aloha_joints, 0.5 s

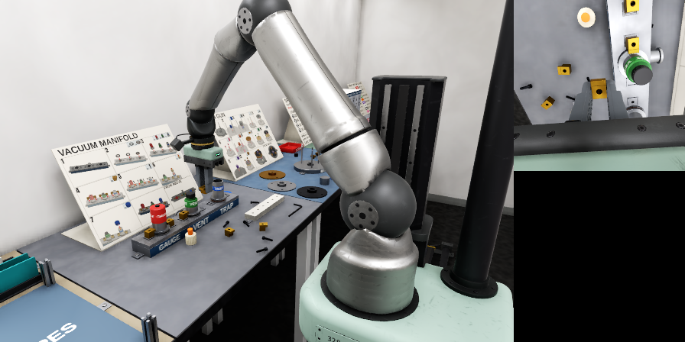R joints 99 34 -13 97 9 51 -112, -131 -512 137, 0 0 -100, -6 -100 0, 17. Torso joints 513. Base. Camera 582 109 494, -81 -50 -31, -53 85 -1
[1.724, 0.587, -0.229, 1.685, 0.160, 0.889, -1.956, 0.16, 0.513, 0.000, 0.000, 0.000]

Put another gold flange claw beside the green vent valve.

[1.810, 0.820, -0.198, 1.410, 0.176, 0.924, -2.044, 0.00, 0.513, 0.000, 0.000, 0.000]
